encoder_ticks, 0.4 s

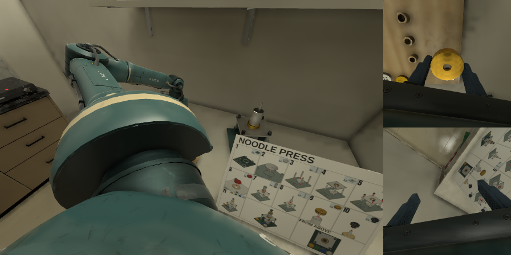R joints 132 27 -115 104 -55 79 -115, 407 -90 359, 0 0 -100, 0 100 0, 110. L joints 63 111 -91 97 -83 63 101, 224 619 131, 1 1 -100, 89 45 1, 57. Torso joints 474. Base. Head 66 42. Camera 63 77 589, 30 69 -66, 92 -40 0
3547,2354,737,3232,1424,2949,744,110,2770,3311,1016,3152,1099,2763,3202,57,474,0,0,2048,2804,2521

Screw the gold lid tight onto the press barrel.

3548,2355,737,3232,1423,2949,743,110,2796,3199,1147,3151,1052,2913,3401,48,474,0,0,2048,2804,2521
